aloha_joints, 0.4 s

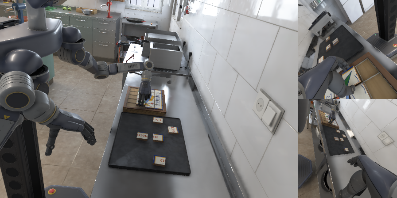R joints 102 60 -37 127 112 -114 -17, 243 -317 274, 0 0 -100, 74 67 0, 96, tips 15 -12 123, 21 106 124, 4 106 125, -13 107 122, -28 104 102. L joints 64 59 -58 54 79 -104 -105, 445 435 44, 0 6 -100, -1 100 6, 51, tips 15 -13 124, 24 -79 125, 6 -79 125, -10 -43 56, -22 -42 51. Torso joints 592. Base. Camera 434 -831 715, 4 89 -45, 99 2 12
[1.123, 1.030, -1.014, 0.949, 1.383, -1.821, -1.829, 0.53, 0.015, -0.013, 0.124, 0.024, -0.079, 0.125, 0.006, -0.079, 0.125, -0.010, -0.043, 0.056, -0.022, -0.042, 0.051, 1.778, 1.056, -0.647, 2.213, 1.955, -1.993, -0.294, 1.00, 0.015, -0.012, 0.123, 0.021, 0.106, 0.124, 0.004, 0.106, 0.125, -0.013, 0.107, 0.122, -0.028, 0.104, 0.102, 0.592, 0.000, 0.000, 0.000]

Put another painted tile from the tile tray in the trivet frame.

[1.121, 1.028, -1.014, 0.954, 1.382, -1.819, -1.821, 0.38, 0.015, -0.028, 0.122, 0.024, -0.071, 0.124, 0.006, -0.072, 0.123, -0.010, -0.043, 0.056, -0.021, -0.042, 0.051, 1.778, 1.056, -0.647, 2.213, 1.955, -1.993, -0.295, 1.00, 0.015, -0.012, 0.123, 0.021, 0.106, 0.124, 0.004, 0.106, 0.125, -0.013, 0.107, 0.122, -0.028, 0.104, 0.102, 0.592, 0.000, 0.000, 0.000]
